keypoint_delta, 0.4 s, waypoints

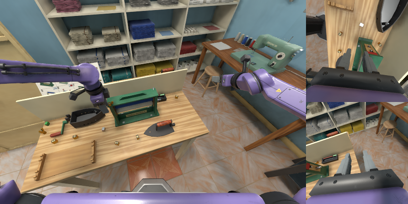R 349 379 477, -9 57 82, 99 0 11, 38. L -248 468 349, 1 100 0, -31 1 95, 37. Base. Head 0 50. Camera 704, 0 77 64, 100 0 0

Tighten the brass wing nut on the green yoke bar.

R501501500 L506501533487500499512500500 B500500500
